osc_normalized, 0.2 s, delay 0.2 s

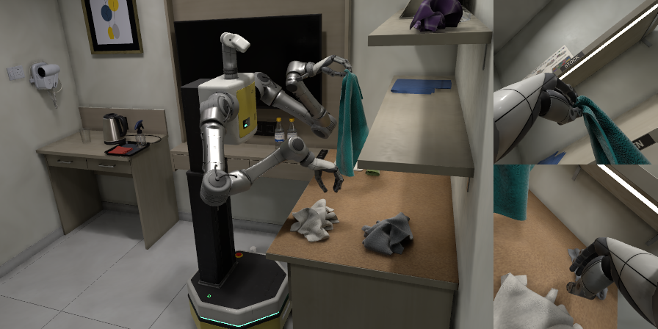R 551 -226 153, 16 6 -99, 93 33 17, 22, tips 15 32 134, 25 70 135, 7 70 136, -11 70 131. L 551 104 541, 86 0 -50, -50 0 -86, 1, tips 19 -50 133, 25 -71 135, 6 -64 137, -11 -60 132. Base. Camera 884 -1787 887, -37 85 -36, 92 38 -7

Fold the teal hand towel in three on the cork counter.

[0.000, 0.000, 0.000, 0.000, 0.000, 0.000, 0.58, 0.000, 0.000, 0.000, 0.000, 0.000, 0.000, 0.000, 0.000, 0.000, 0.000, 0.000, 0.000, 0.000, 0.000, 0.000, 0.000, 0.000, 0.000, 0.99, 0.000, 0.000, 0.000, 0.000, 0.000, 0.000, 0.000, 0.000, 0.000, 0.000, 0.000, 0.000, 0.000, 0.000, 0.000]
